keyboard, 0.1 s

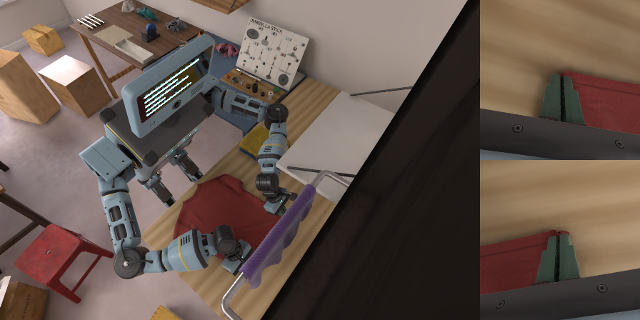R -10 1054 239, 37 88 -29, -60 -1 -80, 2. L 149 1051 457, 38 88 -28, -59 0 -81, 2. Base. Camera 1854, -3 81 58, 100 4 0

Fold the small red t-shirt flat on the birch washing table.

R> a1 f1 s1 z14 L> x1
